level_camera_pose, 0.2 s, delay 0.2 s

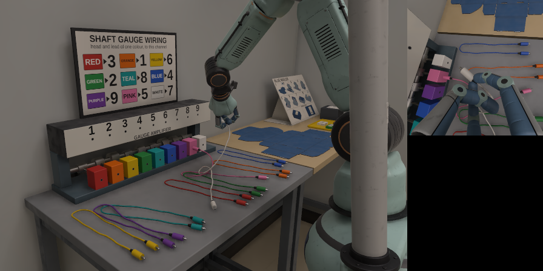R 83 270 1117, 17 78 60, 50 46 -73, 15, tips 0 29 102, 8 0 142, -9 0 142. Base. Camera 1295, 0 27 96, 100 -1 0
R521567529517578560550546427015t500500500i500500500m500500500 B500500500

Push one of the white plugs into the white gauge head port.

R518589545498570571583541462000i487499493m513499493
